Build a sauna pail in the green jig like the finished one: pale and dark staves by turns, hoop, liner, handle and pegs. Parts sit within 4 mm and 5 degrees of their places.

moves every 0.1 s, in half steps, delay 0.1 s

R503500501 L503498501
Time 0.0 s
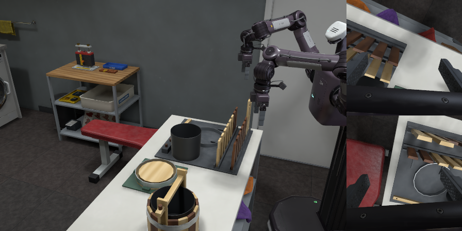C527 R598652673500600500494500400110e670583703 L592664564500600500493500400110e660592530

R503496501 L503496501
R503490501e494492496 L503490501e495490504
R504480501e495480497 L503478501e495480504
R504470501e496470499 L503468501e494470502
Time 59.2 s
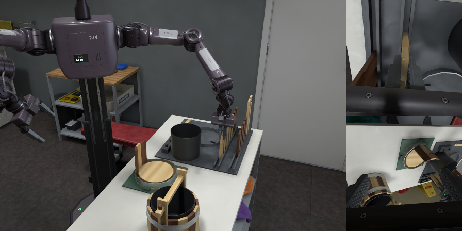C527 R382642508547583532507461592110e309564553 L558706592500600500408500538009e523594643

hold
hold
L496482501
L496462501
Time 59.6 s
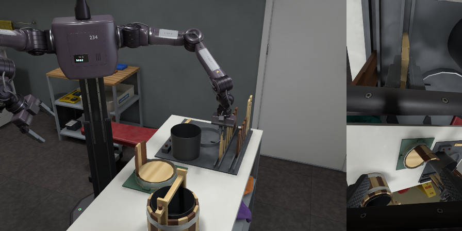C527 R382642508547583532507461592110e309564553 L558706592500600500408500538009e523594643

L493448498500498500500
L480444496500496500500
L445448480500488500500
L410458464500480500500
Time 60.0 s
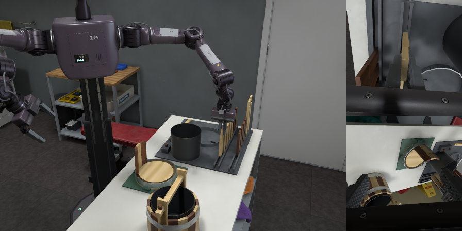C527 R382642508547583532507461592110e309564553 L557697591500600500407500537009e523591648

L388466455500476500500
L381474451500476500500
L378478450500474500500
Re507504496 L378480450501474502500e500492448
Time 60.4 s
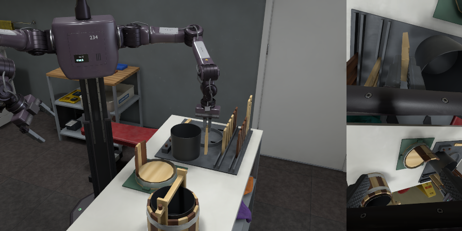C527 R382642508547583532507460592110e309564553 L531689580501600499402501518009e523590647

L378482450501474502500e498490435
L378482450500472500500e491494427
L376484450500472500500e488498420
L378484450500472500500e481500411
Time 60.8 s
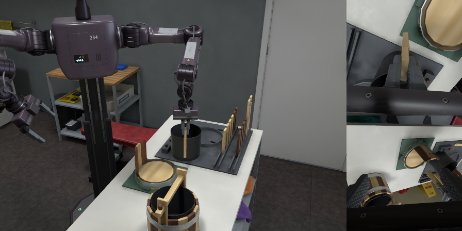C527 R382642508547583532507461592110e309565553 L505685569500600500400500498009e522588633

L378484450501472502500e473500406
L376486450501474502500e467502399
L379492452500474500500e457506396
Re509504495 L381498451498474501500e445500398
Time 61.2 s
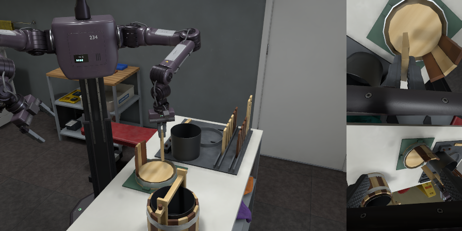C527 R382642508547583532507461592110e309565553 L481683559500600500402500481009e517588618

L393506455498476501500e442496407
L413518466500480500500e443506422
L449542485500488500500e461524452
Re509498497 L482556497498494501500e480530479
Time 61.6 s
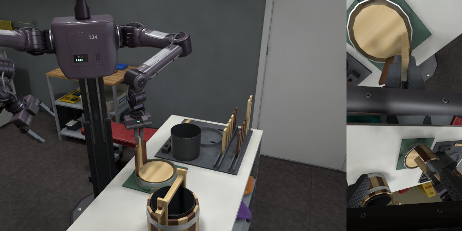C527 R381643508547582532507461592110e309565553 L458685549500600500407500464009e505589599

L500548506
L506534511
L503520509
hold
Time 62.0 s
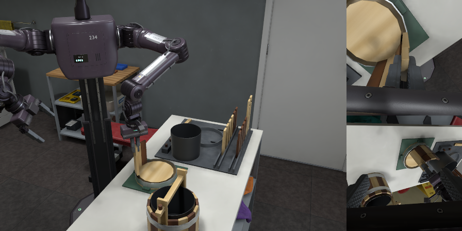C527 R382642508547583532507461592110e309564553 L456696549500600500408500461009e503594596

hold
hold
hold
hold
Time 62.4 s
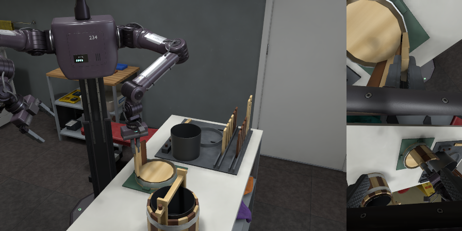C527 R381642508547582532507460592110e309564553 L455696549500600500408500461009e503594596

L503498503
L506498504
hold
hold
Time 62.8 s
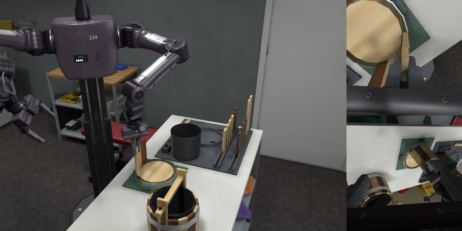C527 R382642508547582532507460592110e309564553 L456696549500600500408500461009e503594597

hold
L499504504
L500508506
L500514506
L501518504
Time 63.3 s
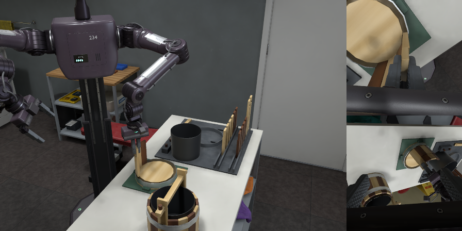C527 R382642508547582532507460592110e309564553 L456698550500600500408500461009e503595597

L501524502
L501528502
L499524504
L499518503
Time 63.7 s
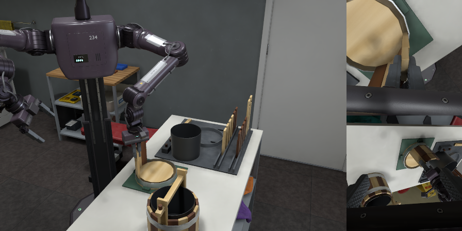C527 R382642508547582532507460592110e309564553 L456703550500600500408500461009e502598596

L501510502
hold
hold
hold
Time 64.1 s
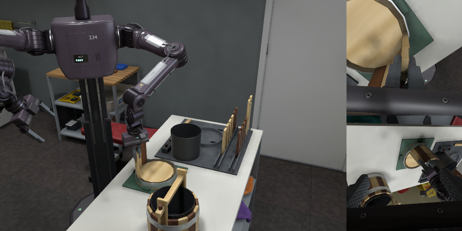C527 R381642508547582532507461592110e309564553 L456704550500600500408500461009e502599596

L501504502500500500518
hold
hold
hold
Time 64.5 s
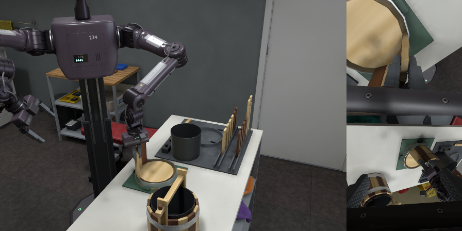C527 R382643508547582532507460592110e309564553 L456705550500600500408500461018e501599596

hold
L501498504
L501494504
L501478504
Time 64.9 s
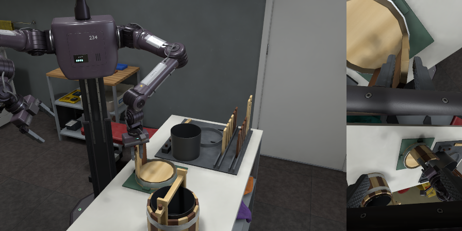C527 R381642508547582532507461592110e309564553 L456705550500600500408500461027e502599596

L503456503
L520436510500504500500
L545424521500508500500
L578434533500514500500
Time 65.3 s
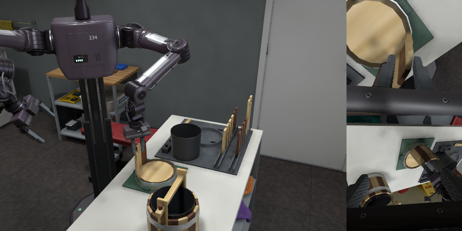C527 R381643508547582532507460592110e309564553 L459694551500600500407500463027e505595598

Re511502494 L607454545500520500500e553464579
L622474550501522502500e548476589
L626484551500522500500e541486592
L624492552502522499500e529494583
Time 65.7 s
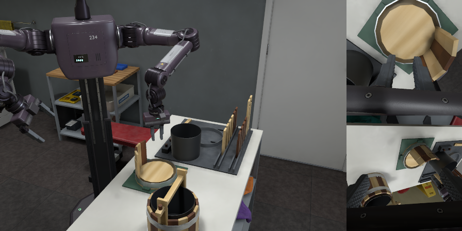C527 R382642508547582532507461592110e309565553 L486685561500600499402500479027e519586622

L624496550502524499500e524498580
L621498548500524500500e516500575
L622500550499522498500e511502566
L622500550499522498500e505506555
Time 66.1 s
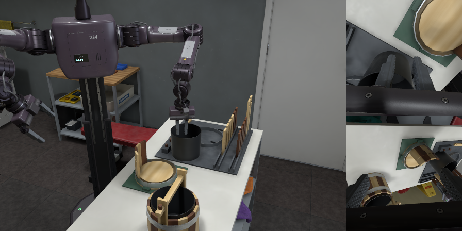C527 R382643508547583532507460592110e309564553 L510685571499600500400499494027e522586636

L624498550500524500500e500502540
L623498548500524500500
L621498548499522498500
L620500551501522497500
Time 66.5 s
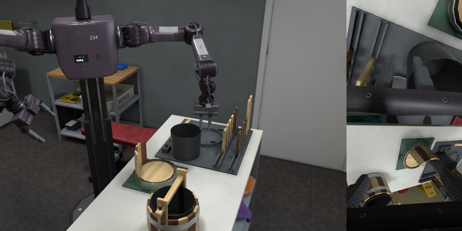C527 R382642508547583532507461592110e309565553 L542685583499600499401499513027e523587649

L620502551501524497500
L621508548499524498500
L618514545499522498500
L602526542500520500500
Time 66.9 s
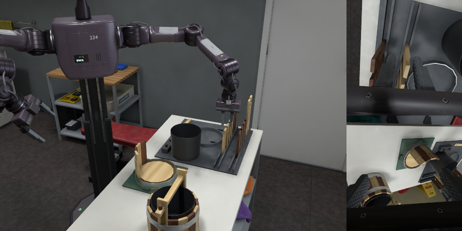C527 R382642508547583532507461592110e309565553 L569687593499600500405500530027e523589645

L581536534500516500500
L547536520501510497500
L515530508
L499516503
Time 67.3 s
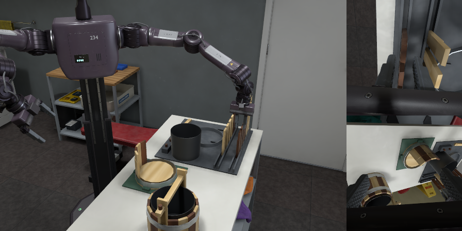C527 R382642508547583532507461592110e309565553 L581695598499600500407499538027e522593635

L497502503499500498500
hold
hold
hold
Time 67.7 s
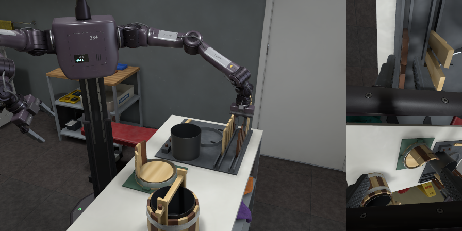C527 R382642508547583532507461592110e309565553 L581696598500600500407500538027e522594634

hold
L494498500
L492496501
L492496503
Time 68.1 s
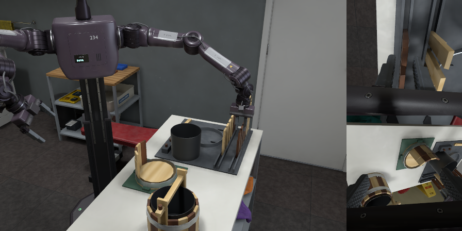C527 R382642508547583532507460592110e309565553 L581696597500600500407500538027e522594634

hold
hold
L496520501
L496542501500500500473
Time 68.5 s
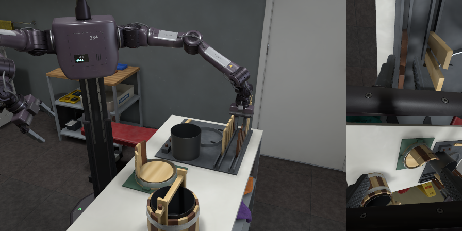C527 R382642508547583532507461592110e309565553 L581697597500600500407500538027e522594634

L496548501
L496538501
L496520501
hold
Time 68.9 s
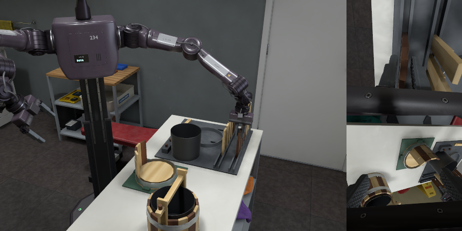C527 R382642508547583532507460592110e309565553 L581707597500600500407500538009e520601629

hold
L495498504
hold
hold
L496476501
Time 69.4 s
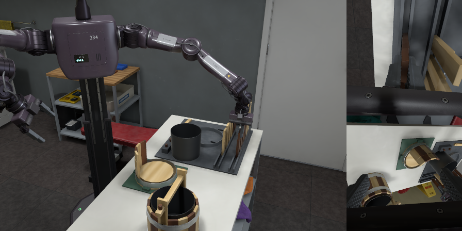C527 R382642508547583532507461592110e309565553 L581707597500600500407500538009e520601629

L494456502
L488444502500498500500
L475444495500494500500
L442452477500484500500
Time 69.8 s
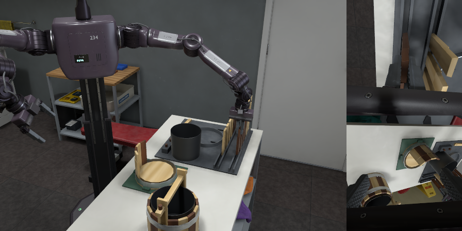C527 R382642508547583532507460592110e309565553 L580699597500600500407500537009e521596633

L406460457500474500500
L384468448500468500500
L376476444500466500500
L374480443500466500500
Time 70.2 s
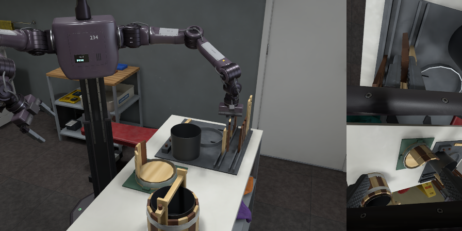C527 R382642508547583532507461592110e309565553 L563691589500600500402500520009e523590645

L374484443499466503500
L376486444499466503500e500494468
L376486442501464502500e497494453
L374484443500464500500e496496442
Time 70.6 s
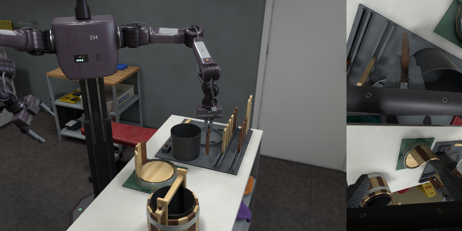C527 R382642508547583532507460592110e309564553 L532687574500600500400500491009e523589641

L374486445500466500500
L376484442500466500500
L376486444500464500500
L374486445500464500500
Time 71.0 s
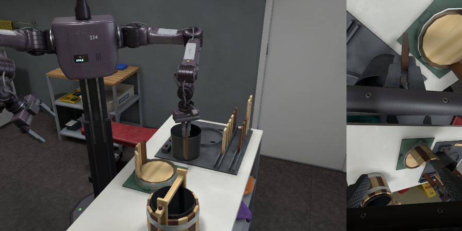C527 R382642508547583532507461592110e309564553 L508684563501600500405501469009e521589631

Re509504495 L376488444499464503500e465502406
L376494444499464503500e457494401
L378498443500464500500e442482395
L389508450500468500500e436484403
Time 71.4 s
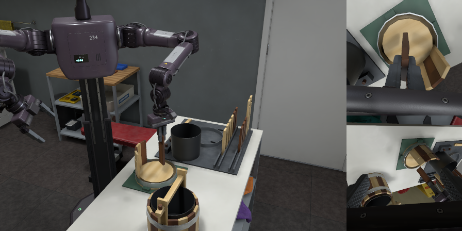C527 R382642508547583532507461592110e309565553 L481683550500600500417500445009e514589612

L408520459498474501500
L443542479498484501500
L476556497500492500500
L498550507
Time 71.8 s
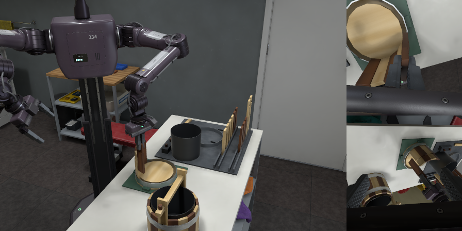C527 R381643508547582532507460592110e309564553 L460690541500600500429500429009e501592595

L503536509
L503518508
hold
hold
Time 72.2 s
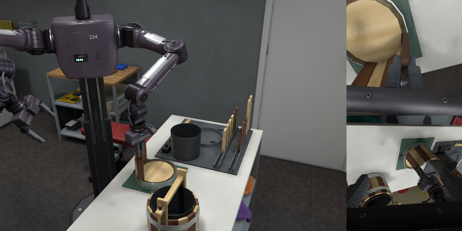C527 R382642508547583532507461592110e309564553 L461696542500600500430500429009e501594595

hold
hold
L503498503
L506498504
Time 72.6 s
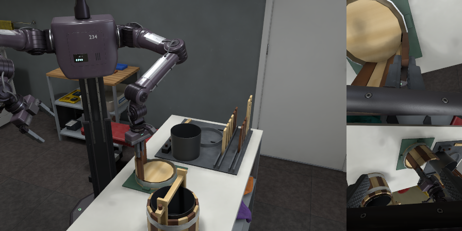C527 R381642508547582532507460592110e309564553 L460696542500600500430500429009e501594595

hold
hold
hold
L499500503
L497502505
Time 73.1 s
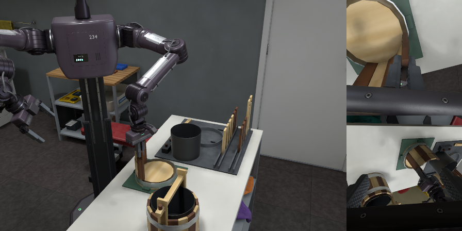C527 R382642508547582532507461592110e309564553 L461696542500600500430500429009e502594595

L497510505
L499516504
L501524502
L501528502
